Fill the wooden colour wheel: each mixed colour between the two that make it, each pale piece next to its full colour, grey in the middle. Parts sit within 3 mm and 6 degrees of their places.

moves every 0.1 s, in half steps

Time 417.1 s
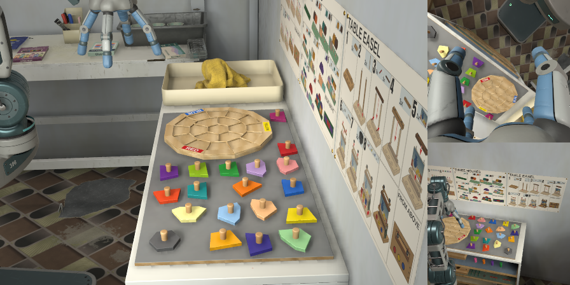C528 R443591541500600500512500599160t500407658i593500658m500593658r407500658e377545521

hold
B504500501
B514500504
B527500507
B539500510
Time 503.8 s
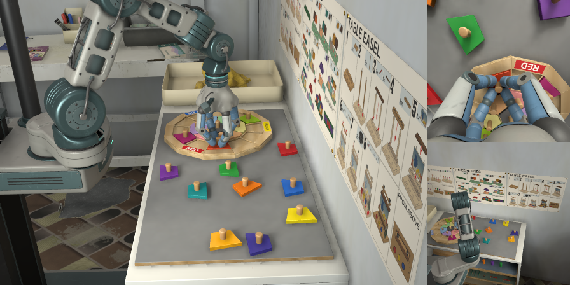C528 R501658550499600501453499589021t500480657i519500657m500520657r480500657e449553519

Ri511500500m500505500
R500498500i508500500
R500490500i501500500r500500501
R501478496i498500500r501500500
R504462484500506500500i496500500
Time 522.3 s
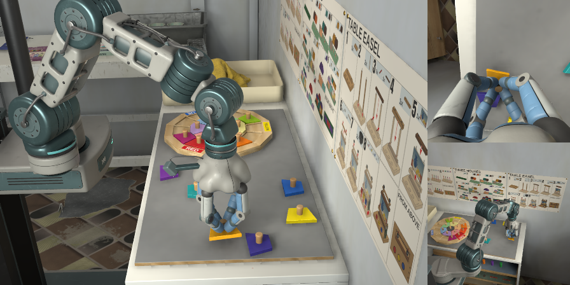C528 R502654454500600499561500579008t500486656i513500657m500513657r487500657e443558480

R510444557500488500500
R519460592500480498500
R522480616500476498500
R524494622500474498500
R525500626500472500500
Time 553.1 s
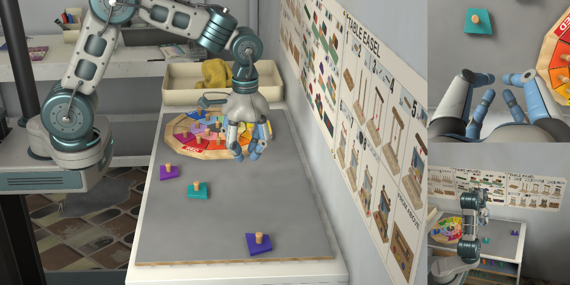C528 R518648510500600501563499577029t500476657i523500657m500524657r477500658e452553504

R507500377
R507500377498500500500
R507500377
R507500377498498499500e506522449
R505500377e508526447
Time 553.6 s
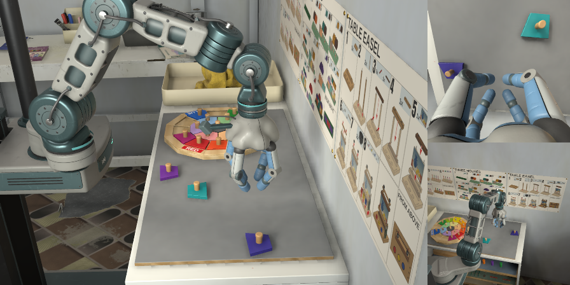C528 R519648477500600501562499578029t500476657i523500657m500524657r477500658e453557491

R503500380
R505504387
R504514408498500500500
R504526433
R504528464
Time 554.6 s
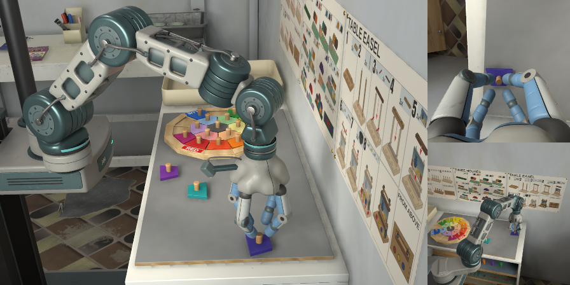C528 R520654449500600500562500578029t500476657i523500657m500524657r477500658e458566478

R500516500
R500530502t500505500i496500500m500495500r505500500
R500532502
R500524500t500505500i496500500m500495500r505500500
R500514500t500505500i496500500m500495500r506500500
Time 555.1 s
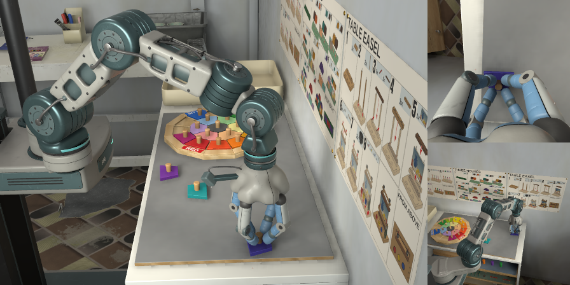C528 R520660449500600500562500578019t500481658i520500657m500520657r481500658e459568478

Rt500505500i496500500m500495500r505500500
Rt500505500i496500500m500495500r506500500
Rt500505500i496500500m500495500r506500500
Rt500501499i499500500m500498499r502500499
Rt500506497i492500496m500491495r509500495
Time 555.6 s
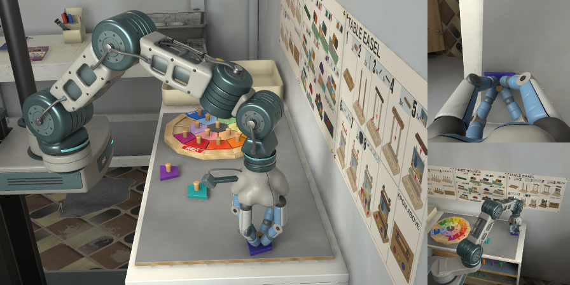C528 R520660449500600500562500578011t500486658i516500658m500516659r486500659e460568478

Rt500511494i484500491m500483490r517500490
R500490500t500514492i479500488m500478487r521500487
R498478500m500480488
R498458507i481500489
R495444520
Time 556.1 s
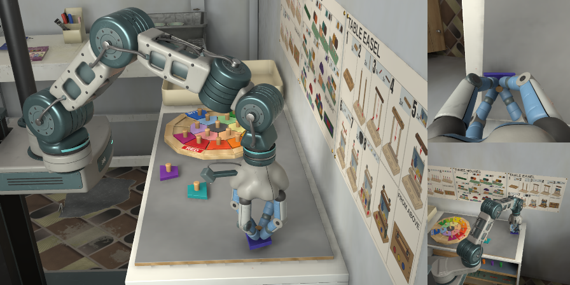C528 R520656449500600500562500578007t500488657i514500657m500514657r488500657e458566478

R484444551500506500500
R473456583500510502500
R466476605502512501500e457462542
R465492616502514501500
R463500618503516503500
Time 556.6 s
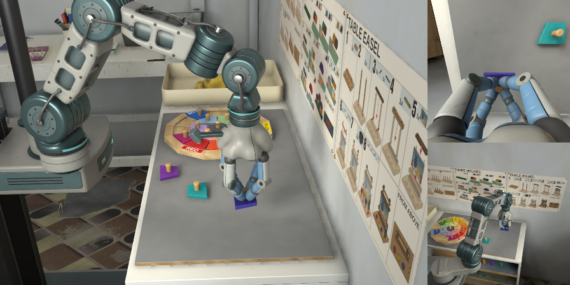C528 R513646471500600500569500573007t500488657i514500657m500514657r488500657e448556489

R464500622503514503500
R464500620503514503500
R461500619503514503500
R462500621503514503500
R464500622503514503500
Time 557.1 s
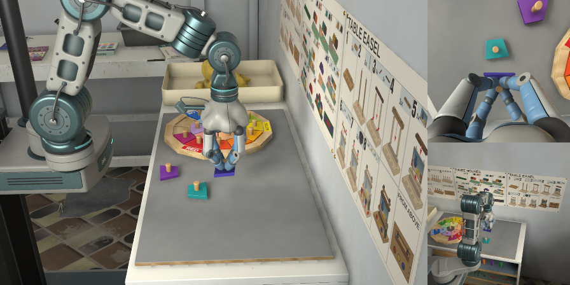C528 R504646502498600501578500563007t500488657i514500657m500514657r488500657e440549500

R464500620501514504500
R464502620501514504500
R464502620502514501500
R464500620502514501500
R461498619503514503500
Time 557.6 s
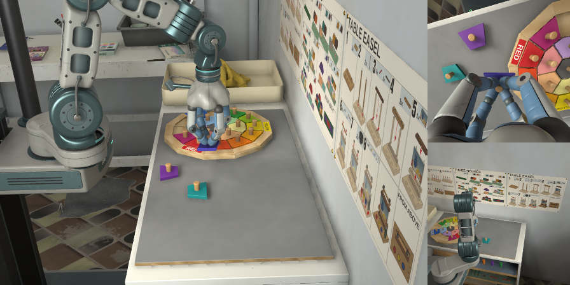C528 R494647534497600502585501552007t500488657i514500657m500514657r488500657e437547509

R463500618503514503500
R463500618501514504500
R464500620501514504500e518506539
R464500620502514501500
R463500616502516501500
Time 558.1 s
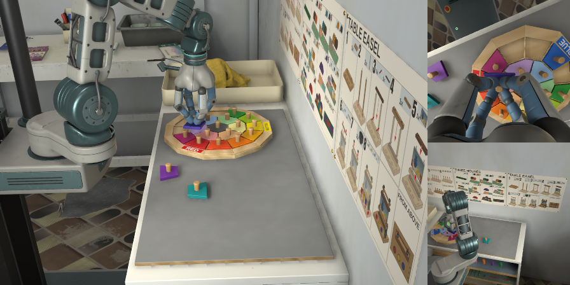C528 R485647565496600503591503541007t500488657i514500657m500514657r488500657e441547520

R465502616503514503500
R467510607501512504500
R473524583500510502500
R483538556502508500500
R492538527
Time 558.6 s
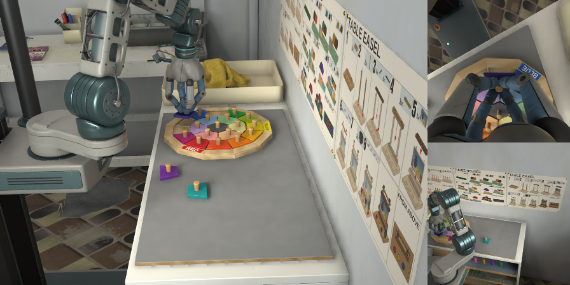C528 R477651590494600504595504530007t500488657i514500657m500514657r488500657e447550535

R498528509
R500514502
R500504500
hold
hold
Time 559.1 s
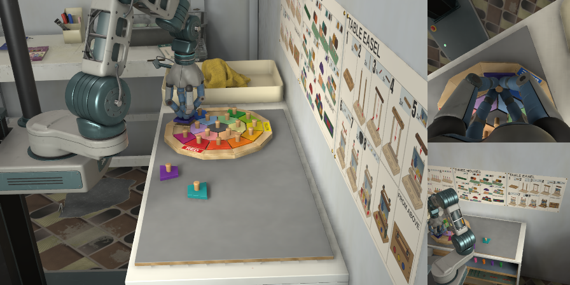C528 R477655591495600505595504530007t500488657i514500657m500514657r488500657e448550537

R501506498500504502500
R501512496500506502500
R505510495500504500500
R507504494499502496500
R503504497496500493500
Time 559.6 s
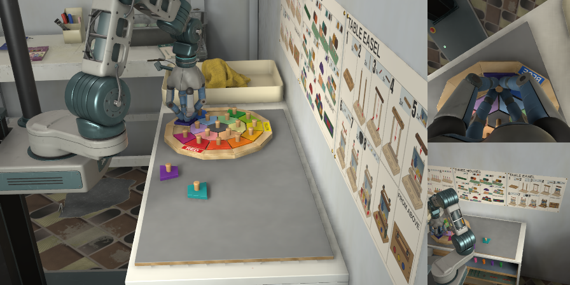C528 R478657590495600505596504527007t500488657i514500657m500514657r488500657e448551537

R498506500494500491500
R497504503494500491500
R497504503496500493500
R498502500499500494500
hold
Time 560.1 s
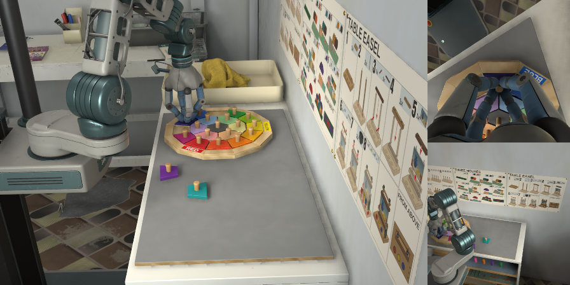C528 R477658590501600501596499527007t500488657i514500657m500514657r488500657e447551539

hold
R500500500t500509496i485500492m500485492r515500492
Rt500503499i495500498m500495498r505500498
R500498500t500499500i501500500m500501500r499500500
Rt500497500i503500500m500503500r497500500
Rt500495499i505500499m500505499r495500499
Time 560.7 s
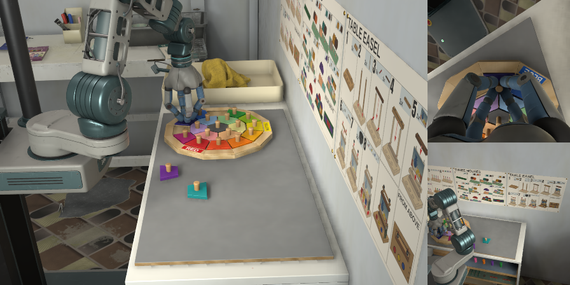C528 R477658590502600501596498527013t500485657i517500657m500517657r485500658e446550539

Rt500491499i509500499m500509499r490500499
Rt500492500i507500500m500506500
Rt500495501i503500501r495500501
hold
R500492500
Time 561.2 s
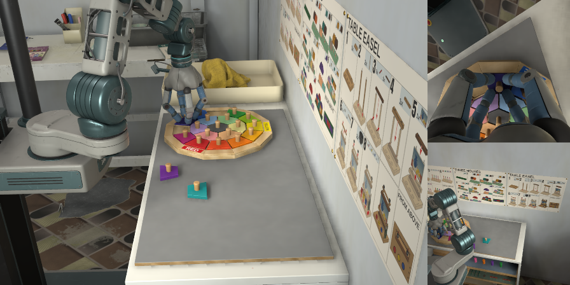C528 R477657590502600501596498527028t500476657i523500657m500523657r477500658e446550539

R500480498
R500464490
R498454474500498500500
R494462442499494502500
R489478412499490502500
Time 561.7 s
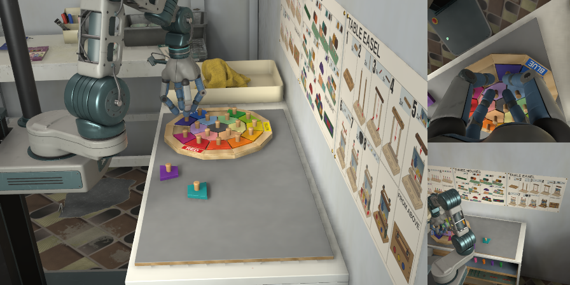C528 R476649582501600501595499530028t500476657i523500657m500523657r477500658e442548531

R488490392500490500500
R486496384500488500500
R485500382499488502500
R487500382499488502500
R487500382498488500500
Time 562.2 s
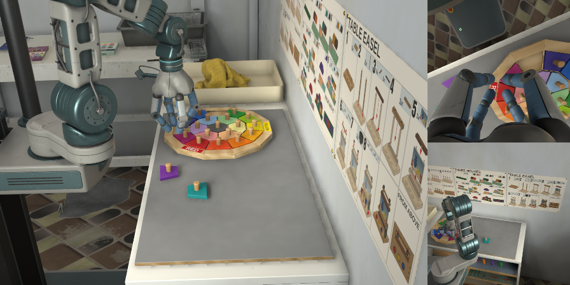C528 R473648551501600501591499540028t500476657i523500657m500523657r477500658e429545510

R487500382498488500500
R488502385496490501500
R488504394498490500500
R490516416498492500500
R493526438498494500500
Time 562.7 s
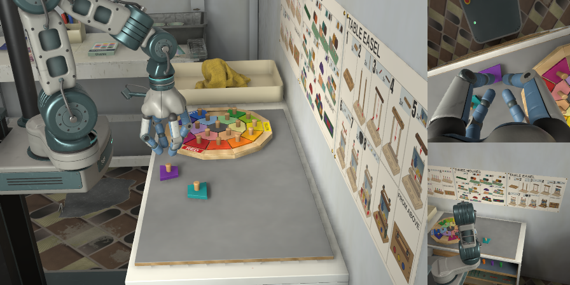C528 R469650525501600501587499549028t500476657i523500657m500523657r477500658e414545499

R498528466
R499522486
R500512498
hold
hold
hold
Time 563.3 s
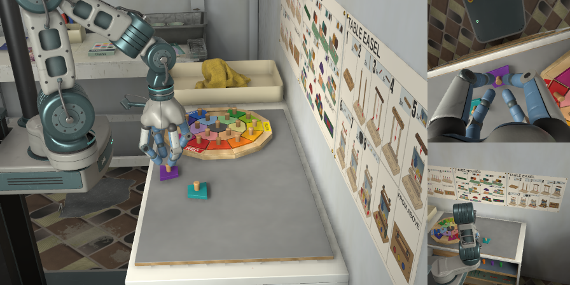C528 R469654522500600500587500549028t500476657i523500657m500523657r477500658e415545500

R502514500
R502528500t500505500i495500500m500496500r506500499
R500530500
R500524500t500505500i495500500m500496500r506500500
R500514500500500500500t500505500i495500500m500496500r505500500
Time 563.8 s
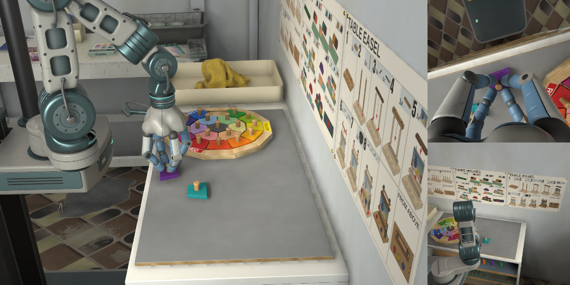C528 R469660522500600500587500549020t500481658i519500657m500520657r482500657e420545502

Rt500505500i495500500m500496500r504500500
Rt500505500i495500500m500496500r505500500
Rt500505500i499500500m500496500r503500500
Rt500500499m500495500r500500499
Rt500505497i491500496m500493497r508500496
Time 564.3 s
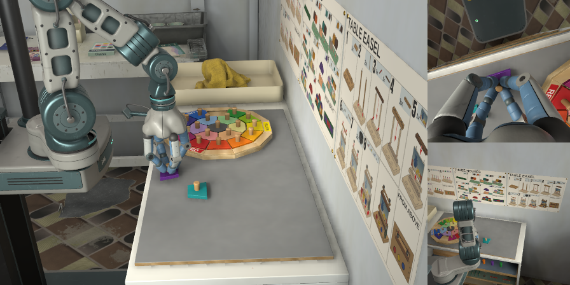C528 R469660522500600500587500549011t500486658i516500658m500516658r485500658e421545502

R500498500t500510494i482500491m500486492r516500491
R500490500t500515492i477500487m500480487r522500487
R500478500m500481488r521500488
R499460506t500513493
R500444518500500502500i480500488m500482489
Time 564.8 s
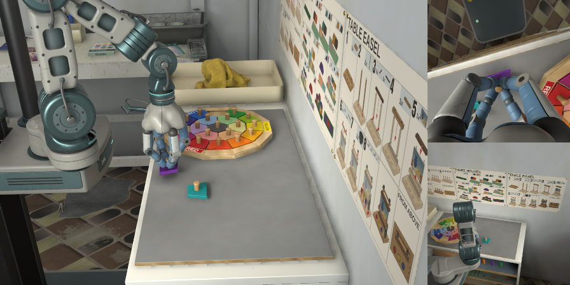C528 R469656522500600500587500549007t500487657i513500657m500514657r487500657e417545500

R505444552501502504500
R506458585499504504500
R509478611499504504500
R509492621499506506500
R508500624501506506500
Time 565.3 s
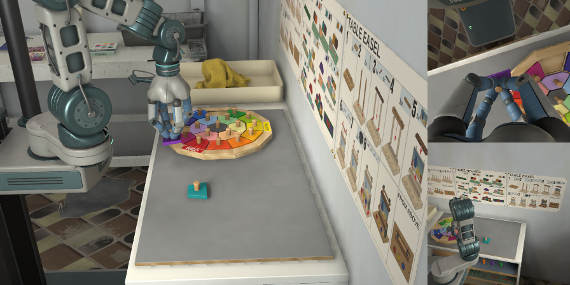C528 R471646544497600500589503546007t500487657i513500657m500514657r487500657e424545505

R508502624501506506500
R507504620501504504500
R509510611501504504500
R506524585503504503500
R504538557
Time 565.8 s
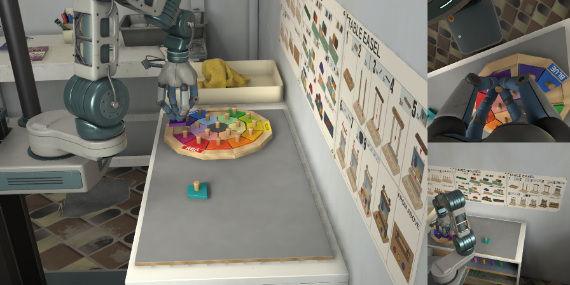C528 R473649573493600500590507542007t500487657i513500657m500514657r487500657e440546524

R502538526
R502528510
Re499522496
hold
R500500498
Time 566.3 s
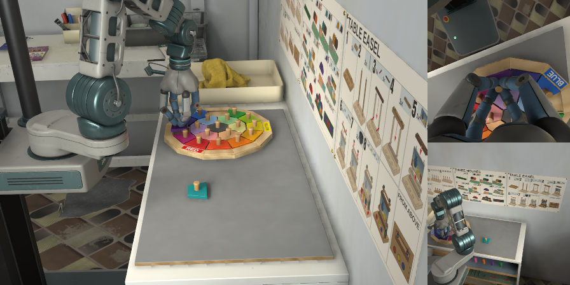C528 R473655577493600501591506542007t500487657i513500657m500514657r487500657e444547529

hold
Re496520491
Re496520491
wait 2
R500506500498498500500
R500512502499494502500i479499488r520499489
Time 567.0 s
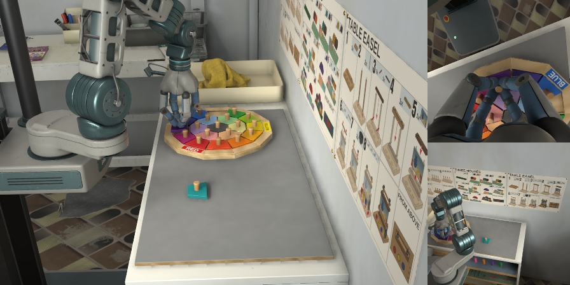C528 R473656577492600500590507543007t500487657i513500657m500514657r487500657e444547530

R506510501
R508506500500498498500
R504504499500500492500
R498504500501500487500
R496504501501500487500i479499487r520499488
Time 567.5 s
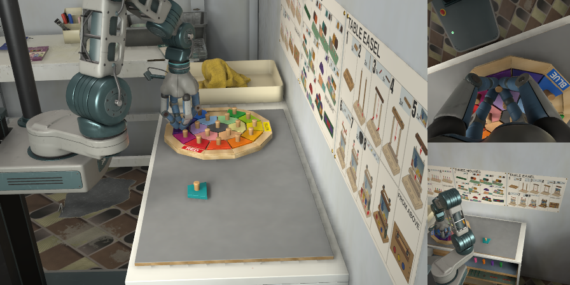C528 R474657577498600500590502544007t500487657i513500657m500514657r487500657e444548531

R496504499500500492500i479499487r520499488
Ri479499487r520499488
R500500500500500498500i480499487m500481488r520499488
Ri480499487r520499488
Ri479499488r520499489
Rt500509496i484499492m500486492r515499492
Rt500503499i495500498m500495498r505500498
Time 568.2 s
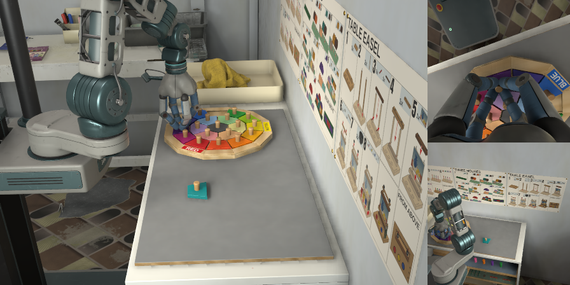C528 R474658577501600500590499544008t500487657i513500657m500514657r487500657e442547530

R498498500t500499500i501500500m500501500r499500500
Rt500497500i503500500m500503500r497500500
R500500500t500495499i505500499m500505499r495500499
Rt500491500i509500500m500509500r491500500
Ri507500500m500507500r492500500
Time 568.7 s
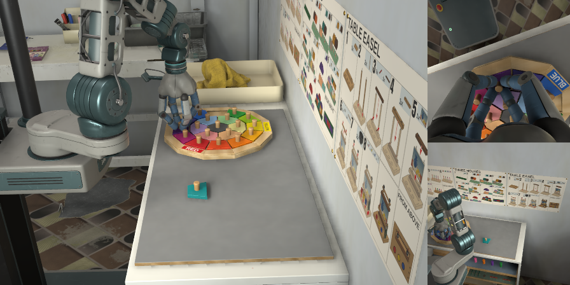C528 R474658577501600500590499544020t500481657i519500657m500520657r481500657e442547530

Rr495500500
R500498500m500501500
R500490500
R500478498
R502460483500504500500
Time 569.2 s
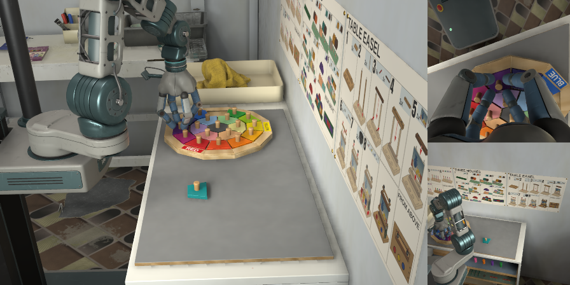C528 R474655577501600500590499544029t500476657i523500657m500524657r476500657e441547529

R507450463500510500500
R513462427500520500500
R520482396500528502500
R521496377500532502500
R524500373500534500500
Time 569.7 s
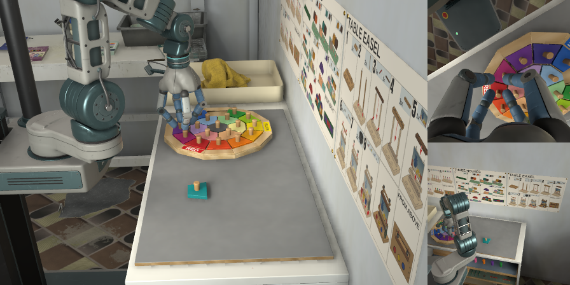C528 R477648556500600501596500526029t500476657i524500657m500524657r476500657e432545513

R524500373498536500500
R524500373498536500500
R522500373498534500500
R522500373498534500500
R523500375498534500500
